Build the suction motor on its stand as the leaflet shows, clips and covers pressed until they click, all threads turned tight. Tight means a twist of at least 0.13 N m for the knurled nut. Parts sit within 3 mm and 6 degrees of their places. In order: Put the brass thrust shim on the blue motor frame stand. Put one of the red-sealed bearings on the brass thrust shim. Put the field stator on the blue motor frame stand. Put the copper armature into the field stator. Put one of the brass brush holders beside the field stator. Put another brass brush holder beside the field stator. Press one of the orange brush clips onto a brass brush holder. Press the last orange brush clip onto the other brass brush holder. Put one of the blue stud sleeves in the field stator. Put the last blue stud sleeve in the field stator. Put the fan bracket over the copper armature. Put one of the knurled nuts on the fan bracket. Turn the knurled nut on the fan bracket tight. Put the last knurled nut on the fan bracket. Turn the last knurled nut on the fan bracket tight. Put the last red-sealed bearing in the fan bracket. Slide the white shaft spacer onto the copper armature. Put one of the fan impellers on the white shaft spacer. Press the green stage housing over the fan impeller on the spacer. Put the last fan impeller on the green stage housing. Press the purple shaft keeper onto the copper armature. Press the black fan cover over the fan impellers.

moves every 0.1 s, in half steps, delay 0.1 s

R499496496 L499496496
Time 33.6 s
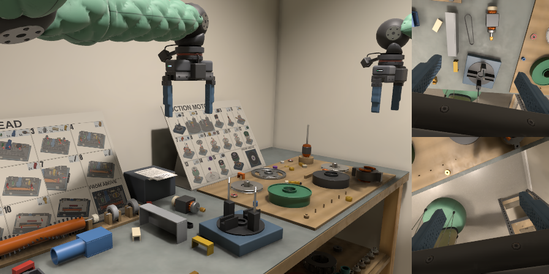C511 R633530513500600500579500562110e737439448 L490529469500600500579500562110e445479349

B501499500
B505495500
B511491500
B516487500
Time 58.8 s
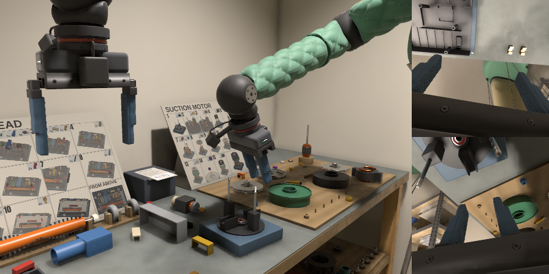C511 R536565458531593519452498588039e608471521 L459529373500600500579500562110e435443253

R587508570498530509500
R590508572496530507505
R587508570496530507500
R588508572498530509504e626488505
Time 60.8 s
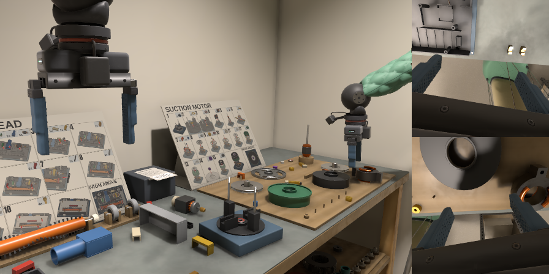C511 R625576536505600498556499583084e721451508 L459529373500600500579500562110e435443252

R577506565504526507500
R569506557504524507500
R544512537503516503500
R522520517
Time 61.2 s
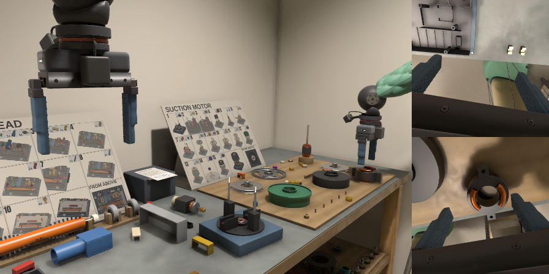C511 R641578549500600500570500571088e730448502 L459528373500600500579500562110e435443252

R506514505501502502500
hold
hold
hold
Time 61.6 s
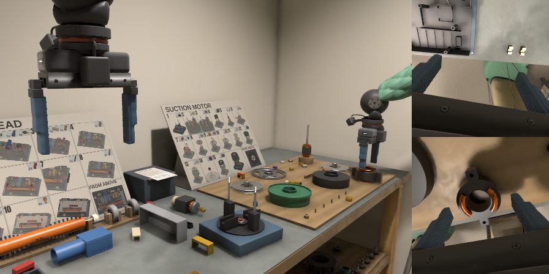C511 R642581551499600500571501570088e730449502 L459529373500600500579500562110e435443253

hold
hold
R497498497
R494498495
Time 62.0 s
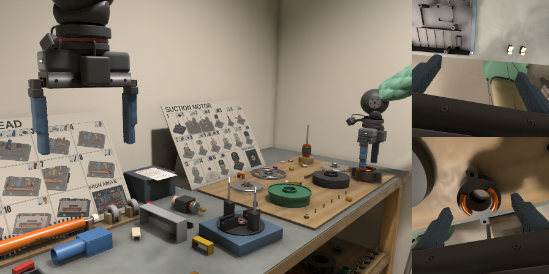C511 R642581551499600500571501570088e730449502 L459529373500600500579500562110e435443252

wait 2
R501496498
hold
R501500498
R501512498
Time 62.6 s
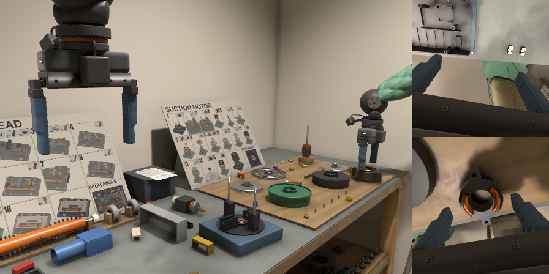C511 R641581550500600500571501570088e730449502 L459529373500600500579500562110e435443252

R501524498e476508517
R501534498e474514518
R500534500
R501528498
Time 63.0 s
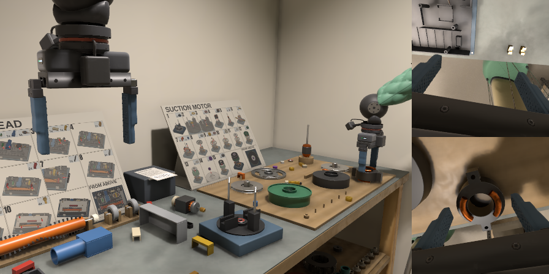C511 R642586550500600500571501570088e727450504 L459529373500600500579500562110e435443253

R499516498
hold
R501500498
R501496498502500499460
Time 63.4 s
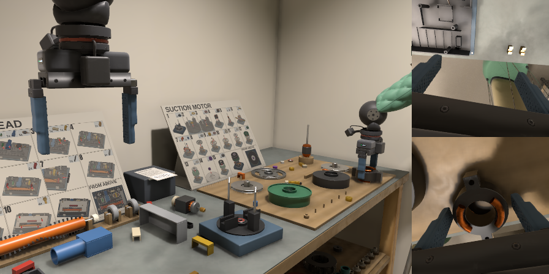C511 R642591550500600500571501570088e726452505 L459529373500600500579500562110e435443252

R499496498499500498460
R499496498500500500460
R499498498500500500460
R501498498500500500490
